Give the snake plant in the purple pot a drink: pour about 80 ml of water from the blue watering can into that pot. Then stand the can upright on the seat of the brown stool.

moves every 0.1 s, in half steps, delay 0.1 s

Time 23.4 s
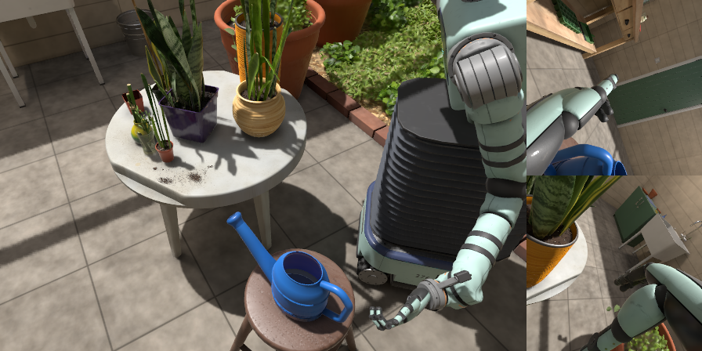C546 R541601598500600500403500525080t513490603i518589604m503590605e632582607 L555676342412466532544466583000t554420567i519432588m504429593e645664403

hold
hold
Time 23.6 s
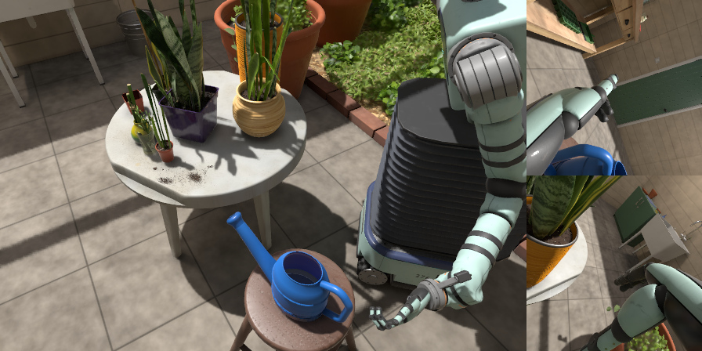C546 R541601598500600500403500525080t513490603i518589604m503590605e632582607 L555676342412466532544466583000t554420567i519432588m504429593e645664403

hold
hold
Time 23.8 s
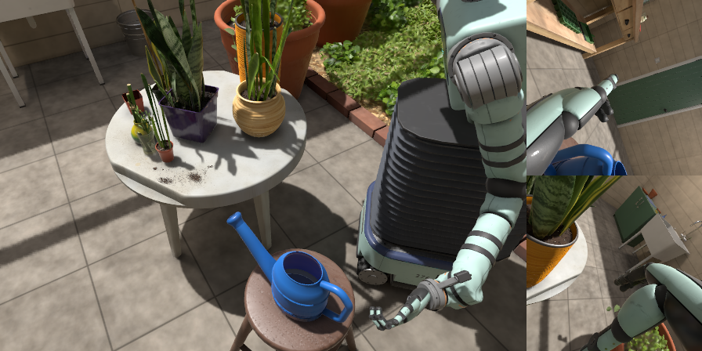C546 R541601598500600500403500525080t513490603i518589604m503590605e632582607 L555676342412466532544466583000t554420567i519432588m504429593e645664403

hold
hold
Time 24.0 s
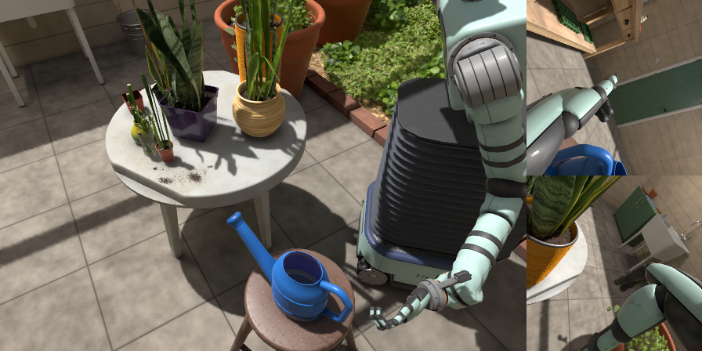C546 R541601598500600500403500525080t513490603i518589604m503590605e632582607 L555676342412466532544466583000t554420567i519432588m504429593e645664403

done
